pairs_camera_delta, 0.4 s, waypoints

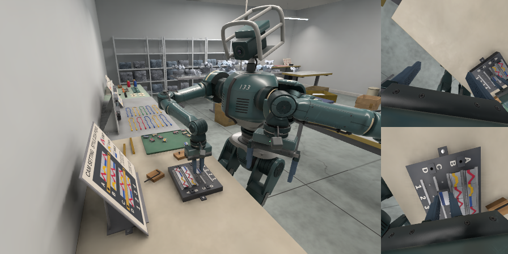R 33 193 847, 1 92 39, -93 15 -34, 21. L 238 132 574, 0 93 38, -82 -22 53, 110. Base. Camera 574, 0 -92 -38

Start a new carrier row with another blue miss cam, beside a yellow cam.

R: position x=+10 y=+19 z=-22 rotation rx=-0.5 ry=-0.2 rz=+0.0 grip=-9 | L: position x=+0 y=+0 z=+0 rotation rx=+0.1 ry=+0.0 rz=+0.0 | base forward=+0 left=+0 turn_left=+0.0
